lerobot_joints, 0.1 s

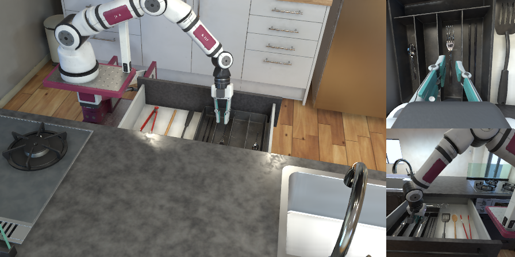R joints -89 57 7 81 -41 42 127, 346 642 774, 33 13 -93, -3 -99 -15, 22. Torso joints 362. Camera 1664 768 1803, -76 -14 -64, -21 98 3
{"j1.pos": -88.9, "j2.pos": 57.5, "j3.pos": 7.3, "j4.pos": 81.2, "j5.pos": -41.0, "j6.pos": 42.0, "j7.pos": 126.6, "grip.pos": 19, "t1.pos": 361.8}

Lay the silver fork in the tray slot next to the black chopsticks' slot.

{"j1.pos": -87.0, "j2.pos": 54.6, "j3.pos": 10.6, "j4.pos": 82.4, "j5.pos": -42.3, "j6.pos": 45.5, "j7.pos": 126.8, "grip.pos": 20, "t1.pos": 361.4}
